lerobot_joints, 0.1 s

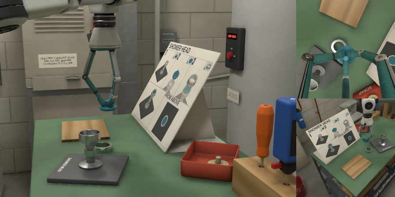R joints 122 42 -104 83 -74 94 -128, 609 -183 970, 1 0 -100, 98 -21 1, 7, tips 0 -9 199, 8 5 199, -9 6 199. Torso joints 230. Camera 403 -1213 1212, 29 93 -22, 95 -30 0
{"j1.pos": 122.1, "j2.pos": 41.6, "j3.pos": -103.8, "j4.pos": 83.1, "j5.pos": -73.9, "j6.pos": 93.6, "j7.pos": -128.0, "grip.pos": 4, "thumb_x.pos": 0.0, "thumb_y.pos": -9.3, "thumb_z.pos": 198.6, "index_x.pos": 8.4, "index_y.pos": 5.1, "index_z.pos": 198.8, "middle_x.pos": -9.3, "middle_y.pos": 5.9, "middle_z.pos": 198.8, "t1.pos": 229.9}

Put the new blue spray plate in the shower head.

{"j1.pos": 124.2, "j2.pos": 50.0, "j3.pos": -103.3, "j4.pos": 88.1, "j5.pos": -74.7, "j6.pos": 96.9, "j7.pos": -130.9, "grip.pos": 5, "thumb_x.pos": 0.0, "thumb_y.pos": 6.2, "thumb_z.pos": 192.5, "index_x.pos": -11.7, "index_y.pos": -6.6, "index_z.pos": 189.4, "middle_x.pos": 10.8, "middle_y.pos": -5.9, "middle_z.pos": 189.4, "t1.pos": 229.8}
